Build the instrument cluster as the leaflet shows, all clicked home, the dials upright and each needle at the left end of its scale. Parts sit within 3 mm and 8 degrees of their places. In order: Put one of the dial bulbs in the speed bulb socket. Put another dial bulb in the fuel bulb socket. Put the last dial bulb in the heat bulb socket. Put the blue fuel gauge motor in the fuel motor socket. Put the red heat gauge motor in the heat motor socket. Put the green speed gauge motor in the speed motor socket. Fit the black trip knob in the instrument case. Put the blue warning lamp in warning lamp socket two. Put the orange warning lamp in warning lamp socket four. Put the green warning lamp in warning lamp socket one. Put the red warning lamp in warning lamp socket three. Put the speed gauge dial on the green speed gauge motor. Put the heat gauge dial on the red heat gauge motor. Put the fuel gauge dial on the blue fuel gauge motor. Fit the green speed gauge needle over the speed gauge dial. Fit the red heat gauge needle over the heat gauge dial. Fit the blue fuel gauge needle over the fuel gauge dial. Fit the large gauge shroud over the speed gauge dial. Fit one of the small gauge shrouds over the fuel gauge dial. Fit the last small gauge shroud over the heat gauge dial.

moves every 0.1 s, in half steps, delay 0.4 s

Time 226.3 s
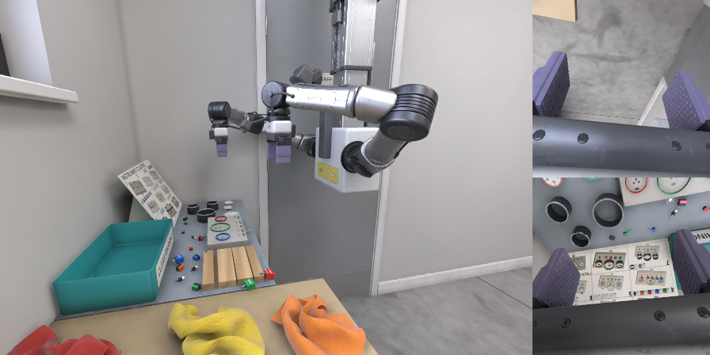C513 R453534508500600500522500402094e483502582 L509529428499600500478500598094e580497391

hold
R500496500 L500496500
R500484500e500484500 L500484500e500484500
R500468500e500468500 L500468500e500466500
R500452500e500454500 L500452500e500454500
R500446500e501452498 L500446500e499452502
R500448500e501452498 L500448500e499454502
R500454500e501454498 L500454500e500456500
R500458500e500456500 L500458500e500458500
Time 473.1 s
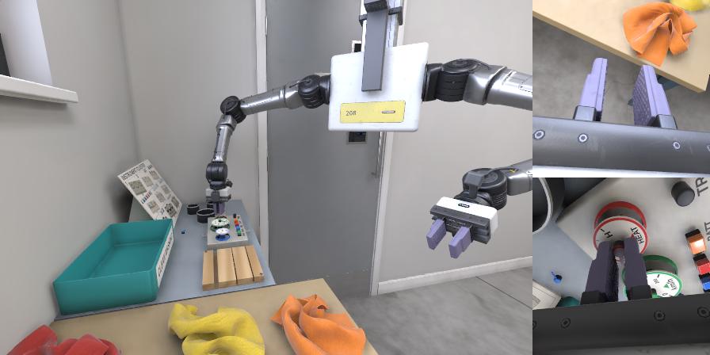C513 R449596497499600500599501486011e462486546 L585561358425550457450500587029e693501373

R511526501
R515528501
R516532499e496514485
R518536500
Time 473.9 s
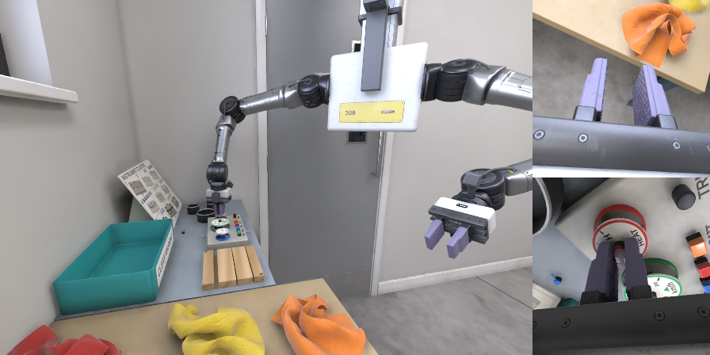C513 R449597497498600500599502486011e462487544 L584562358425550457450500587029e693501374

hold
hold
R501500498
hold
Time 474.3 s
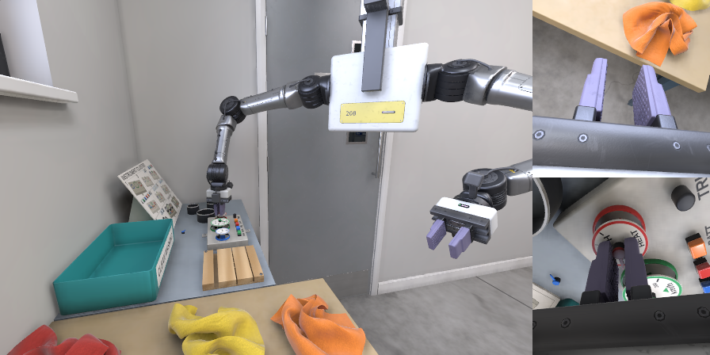C513 R449597497499600500599501486011e462486545 L585561358425550457450500587029e693501374

R501498498
hold
hold
R500500500
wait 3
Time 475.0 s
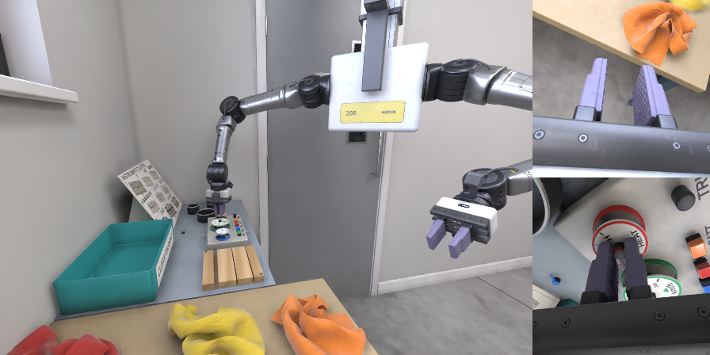C513 R449597497499600500599501486011e462486545 L585561358425550457450500587029e693501374

R500500500500500500510
R500500500500500500509
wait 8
R500496500
R501488498
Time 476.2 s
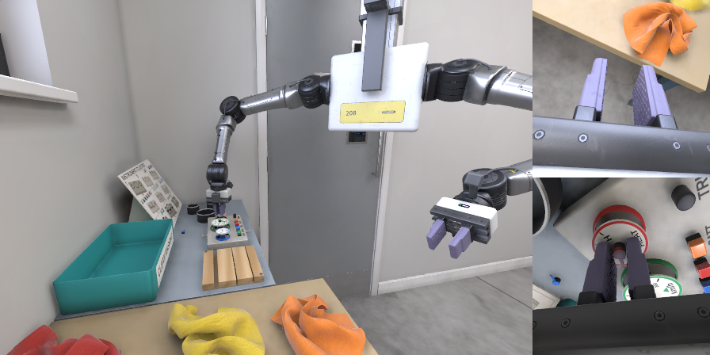C513 R449597497499600500599501486019e462486545 L585562358425550457450500587029e693501374

R495478496501502498500
R484470492501508498500
R461472484500520500500
R431490473500538500500
R405508458498552499500
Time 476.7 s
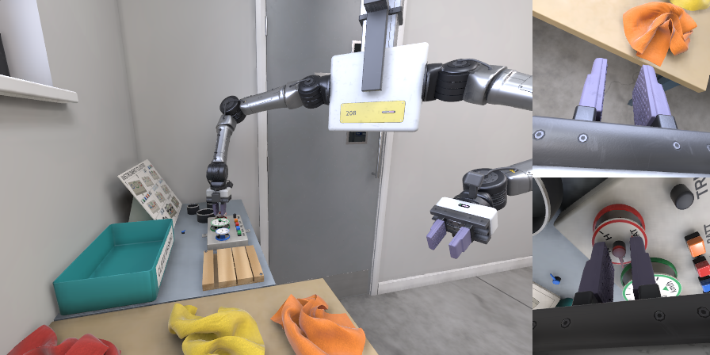C513 R449596497499600500599501486020e462486545 L585562358425550457450500587029e693501374

R388518451498562499500
R388524451500562500500
R403528458500554500500
R427528467500540500500
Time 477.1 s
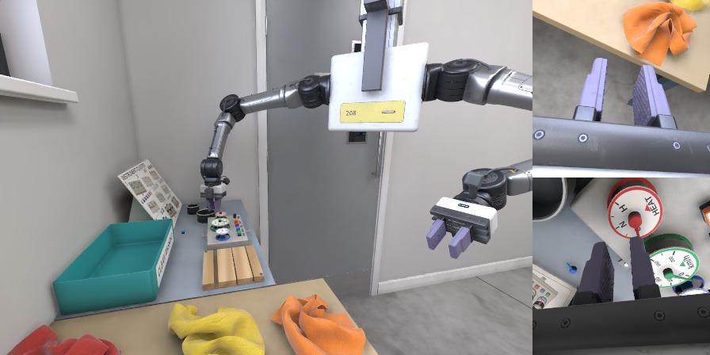C513 R439592492500600500594500467020e461487542 L585562358425550457450500587029e693501374

R457524484502524501500
R481518493502510501500
hold
hold
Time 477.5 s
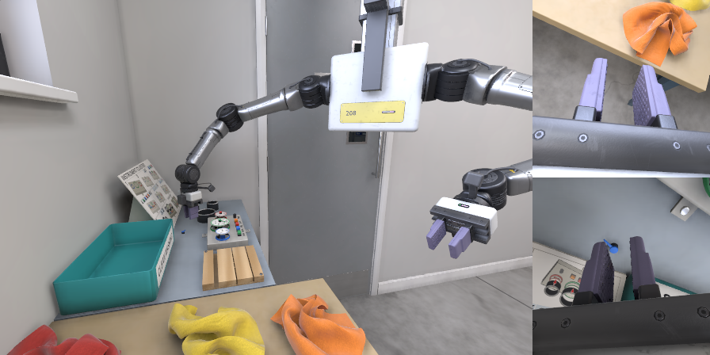C513 R420596483501600499577499436020e460496530 L585561358425550457450500587029e693501374

hold
R500500500500490500500
R499496502500474500500
R497492501499452502500
